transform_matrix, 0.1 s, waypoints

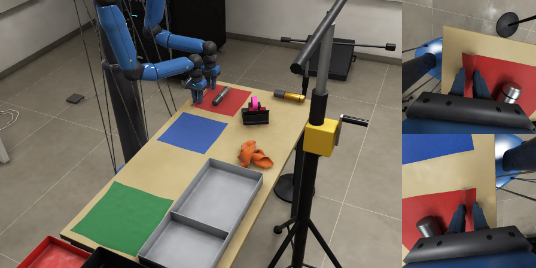R 281 88 13, 0 0 -100, -100 0 0, 21. L 281 244 13, 0 1 -100, 100 0 0, 22. Base. Camera 1190 -1476 1165, -40 69 -60, 89 46 -6
right matrix: -0.001 -1.000 -0.001 0.281 -1.000 0.001 0.001 0.088 -0.001 0.001 -1.000 0.013; gripper: 0.021
left matrix: 0.000 1.000 -0.002 0.281 1.000 0.000 0.006 0.244 0.006 -0.002 -1.000 0.013; gripper: 0.022
base: 0.000 0.000 0.000

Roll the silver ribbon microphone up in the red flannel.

right matrix: -0.013 -1.000 0.000 0.284 -1.000 0.013 0.003 0.087 -0.003 0.000 -1.000 0.011; gripper: 0.016
left matrix: -0.001 1.000 0.000 0.284 1.000 0.001 -0.002 0.243 -0.002 0.000 -1.000 0.011; gripper: 0.016
